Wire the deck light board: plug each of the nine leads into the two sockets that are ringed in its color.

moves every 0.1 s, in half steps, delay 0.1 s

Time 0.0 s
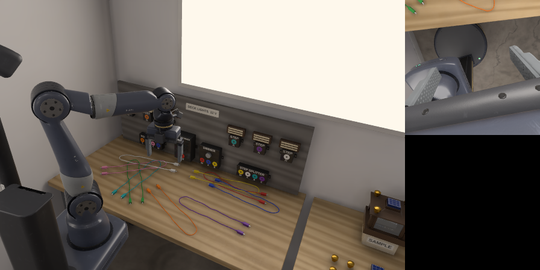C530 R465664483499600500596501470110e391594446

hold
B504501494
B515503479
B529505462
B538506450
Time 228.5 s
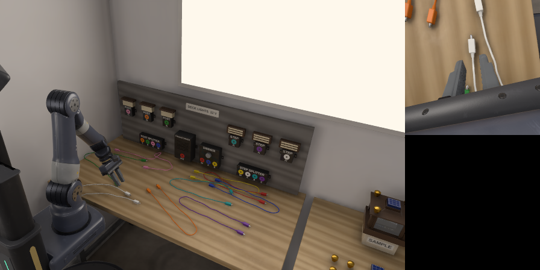C530 R403749549543588482461500408024e367626516

R500500500
hold
R501500504
R504500528500498500500
R508500555500494500503
R512500583500492500500
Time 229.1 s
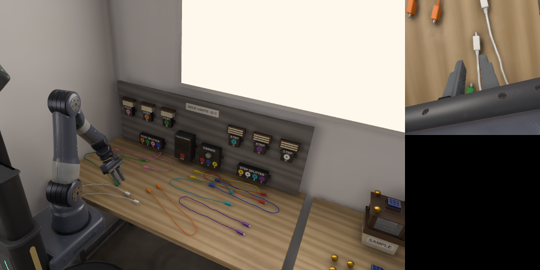C530 R404749556543588483463500407024e368628520

R516500602500492500504
R517500610500490500500
R516500612500490500500
R518498615500490498500
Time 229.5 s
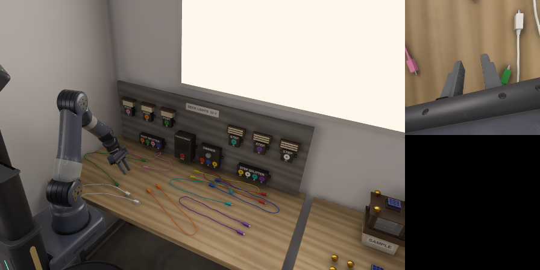C530 R408749579544588485469499405028e370634535

R518500615500488498503
R516502614502488500500
R516504612502490500500
R517506606502490500500
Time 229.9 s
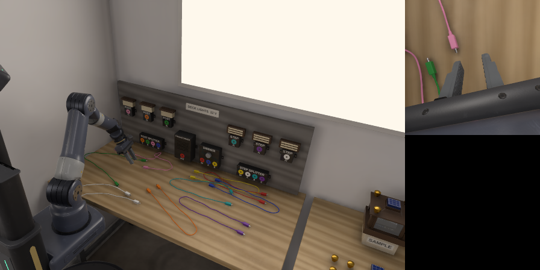C530 R411750605545588488476499403031e372643549

R515510598502490500503
R512510574
R507506551500496498500
R505502526
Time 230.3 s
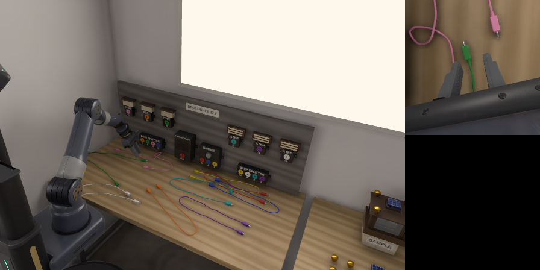C530 R414752622546588491481499402034e374653559

R501500506
hold
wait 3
R501496496
hold
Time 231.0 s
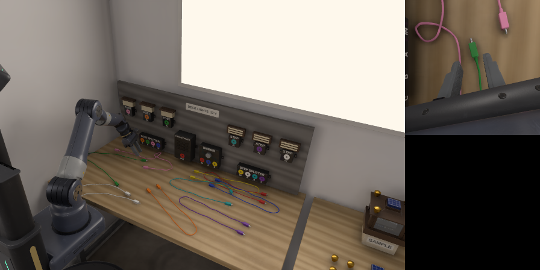C530 R414752623546588491482500402034e374653560

hold
hold
R511512494500500500495
R523528491500502500492
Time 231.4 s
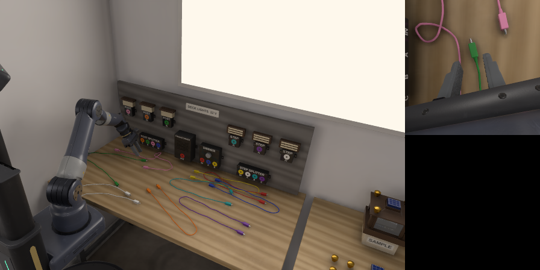C530 R415753623546588491482500402029e375654560

R527538490502504500500
R523540491502504500500
R514536493
R508528493500502500500
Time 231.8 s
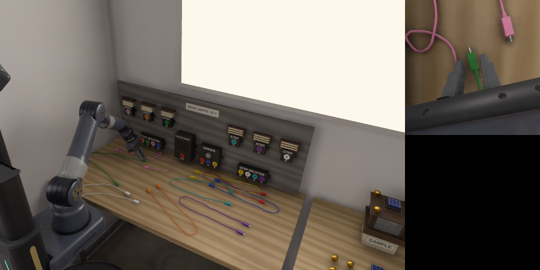C530 R419762621546588490479500402026e378658563

R503514497
hold
hold
R500502498500500500474
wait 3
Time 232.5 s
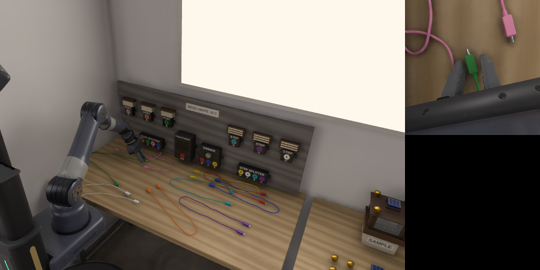C530 R420763621546588490479500402026e378659564

hold
hold
hold
hold
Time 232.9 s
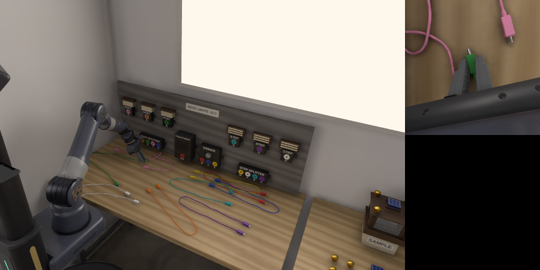C530 R420763621546588489479499402012e378658564

R502488500502498500500
R502460500502494500500
R501438504500476500500
R499436512500446500500
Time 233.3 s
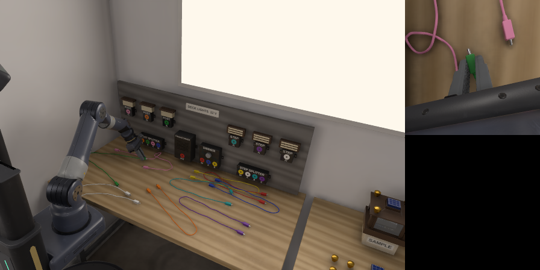C530 R420756622547588494487500401012e377654560

R498446516500426500500
R498458518500420500500
R496466520500418500500
R494468517500418498500
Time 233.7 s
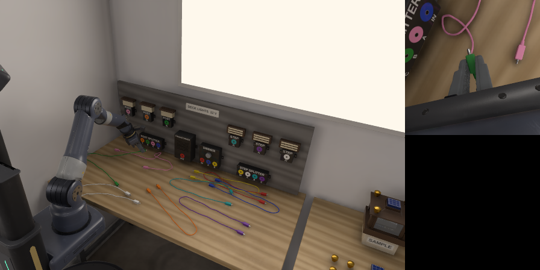C530 R419747626542589520544500410012e377644549

R496470518500422498500
R497472522500426500500
R502478527500438500500
R513486536500460498500
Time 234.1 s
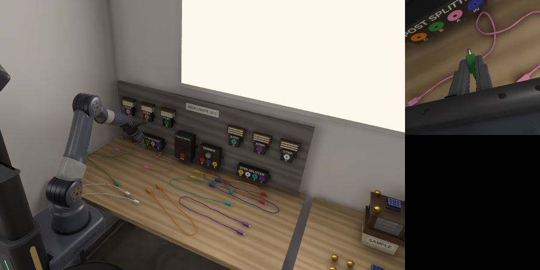C530 R419741631525588540584500446012e380641544

R515498534500482500500
R508500518500494500500
hold
hold
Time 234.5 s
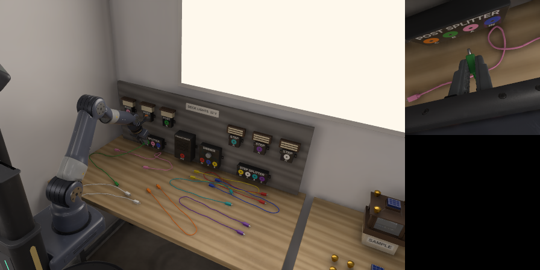C530 R421741636522588541588500453012e382643546

hold
R490514508
R480530518
R478538526
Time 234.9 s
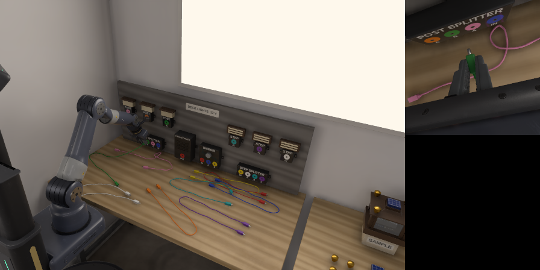C530 R418745638522588541588500453012e382645549

R485534530
R495524534
R505512532
R509504525
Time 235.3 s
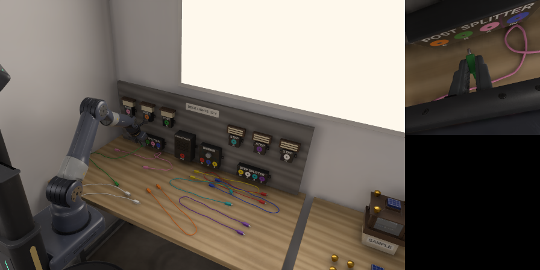C530 R417750646522588541588500453012e382651555

R510500519
R511498517
R511496517
R513496517
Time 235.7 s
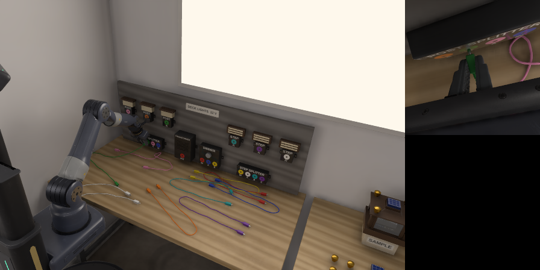C530 R419751650522589541588500453012e383654558

R512496521
R511496517
hold
hold
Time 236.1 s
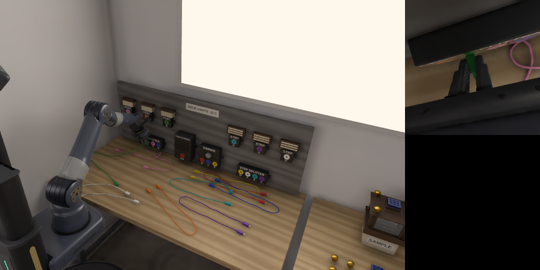C530 R420751651521589539588500453012e384656559

R503496503
R499496494
R497496493
R497496493
hold
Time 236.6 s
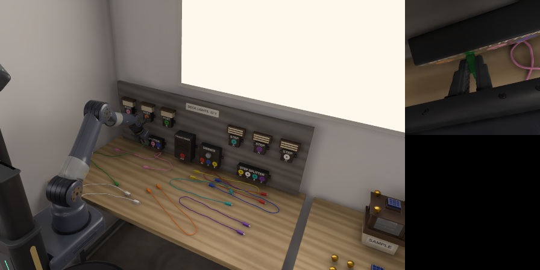C530 R420751651522588541588500453012e384654559

hold
R499496494500500500510
R499496494500500500509
hold
hold
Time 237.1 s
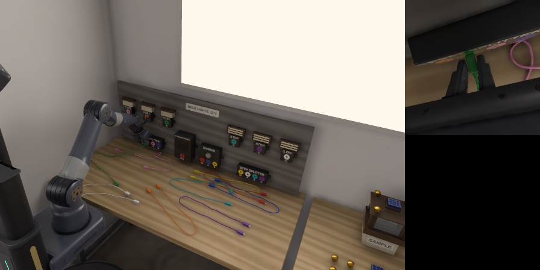C530 R419750650522588542588500453021e384654558

R497490493500500500505
R493472486
R486460472500498500504
R479456454500496500500
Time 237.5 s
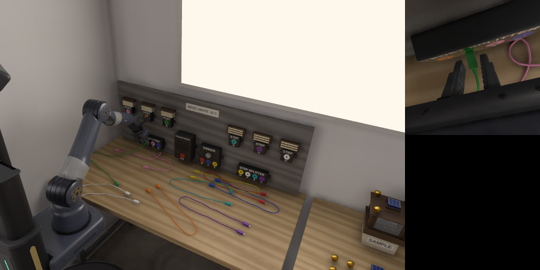C530 R418747648522588542588500453029e382650555

R482464445500484500500
R492480443500464500500
R505498448500450500500
R512508454500444500500
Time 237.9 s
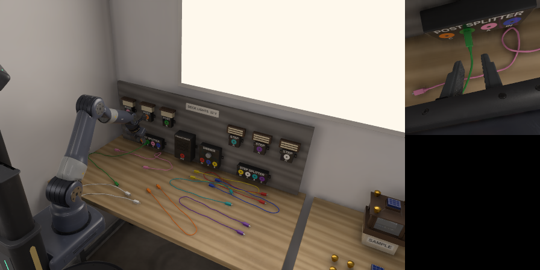C530 R415741637514588545596500470029e383642545

R515512460498442500503
R515512460498442498500
R515510460500442498500
R515510460500442500500
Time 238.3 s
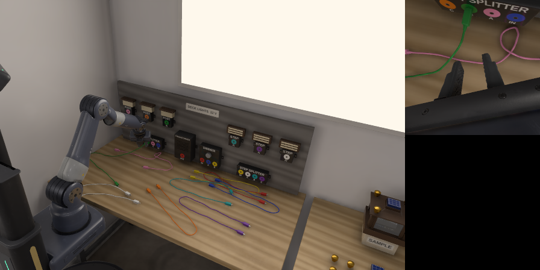C530 R418744628494588547599500513032e390642541

R515510460500442500500
R515510458500440500500
R516510456498440498500
R516514456498442498500
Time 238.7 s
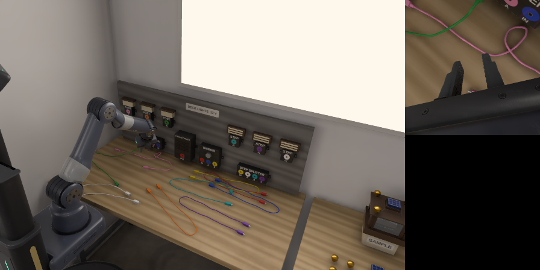C530 R422746620474588540584500554032e397646541

R516514456500444500500
R518516457500442500500
R518516457500444500500
R515516458500446500500
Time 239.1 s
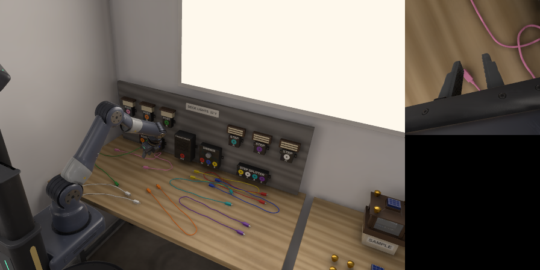C530 R425749611460588525553500585032e404651543

R515514462498454498503
R510510472498464498500
R506504481500478500500
R504502493
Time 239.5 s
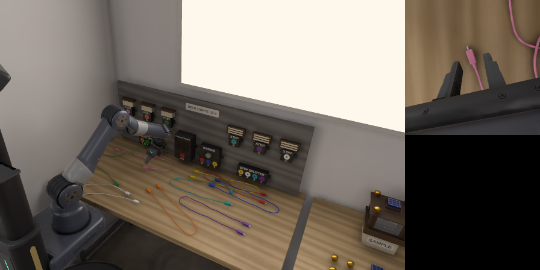C530 R428752604455588511524500597035e408655544

R500500498500498500500
hold
hold
hold
